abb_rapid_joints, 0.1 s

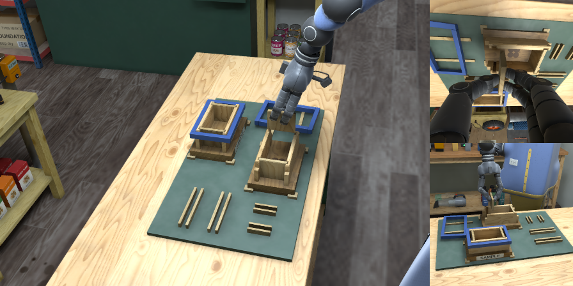R joints 133 26 -114 122 -54 16 63, 663 26 177, 23 23 -95, -59 81 6, 3, tips 0 -14 176, 15 12 178, -15 12 178. Torso joints 482. Base. Camera -163 812 993, 65 -44 -62, -60 -79 -7
MoveAbsJ [133.2,26.3,-113.9,121.6,-53.9,16.1,63.2], vmax, fine, tool0;
g_MoveTo 3.5;
Set_thumb [0.0,-13.7,176.0];
Set_index [15.2,12.5,177.5];
Set_middle [-15.2,12.1,178.1];
Set_torso [481.8];
Set_base [0.0,0.0,0.0];

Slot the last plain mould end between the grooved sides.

MoveAbsJ [133.3,27.1,-114.8,121.1,-54.1,16.1,61.6], vmax, fine, tool0;
g_MoveTo 0.0;
Set_thumb [0.0,12.7,162.5];
Set_index [15.2,-7.5,168.5];
Set_middle [-15.2,-10.8,167.2];
Set_torso [481.0];
